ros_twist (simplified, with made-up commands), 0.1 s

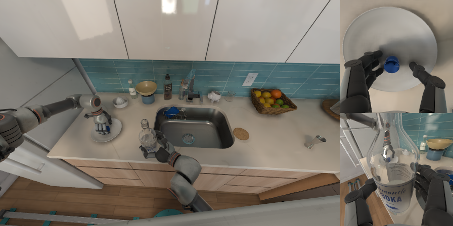R 431 67 156, 69 70 -19, 71 -71 0, 73, tips 0 -46 144, 23 42 146, 0 44 146, -23 43 146. L 644 375 24, 0 0 -100, 99 -14 0, 69, tips 0 39 145, 23 -39 147, 0 -47 146, -23 -38 147. Base. Camera 129 -8 674, 68 -6 -73, -9 -100 0

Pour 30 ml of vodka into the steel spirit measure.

right_twist: {linear: {x: 0.000, y: 0.000, z: 0.000}, angular: {x: 0.00, y: 0.00, z: 0.00}}
right_gripper: {position: 0.058}
right_thumb: {thumb_x: 0.000, thumb_y: 0.000, thumb_z: 0.000}
right_index: {index_x: 0.000, index_y: 0.000, index_z: 0.000}
right_middle: {middle_x: 0.000, middle_y: 0.000, middle_z: 0.000}
right_ring: {ring_x: 0.000, ring_y: 0.000, ring_z: 0.000}
left_twist: {linear: {x: 0.000, y: 0.000, z: 0.000}, angular: {x: 0.00, y: 0.00, z: 0.00}}
left_gripper: {position: 0.057}
left_thumb: {thumb_x: 0.000, thumb_y: -0.053, thumb_z: -0.010}
left_index: {index_x: 0.000, index_y: 0.023, index_z: -0.004}
left_middle: {middle_x: 0.000, middle_y: 0.000, middle_z: 0.000}
left_ring: {ring_x: 0.000, ring_y: 0.027, ring_z: -0.004}
cmd_vel: {linear: {x: 0.000, y: 0.000}, angular: {z: 0.00}}
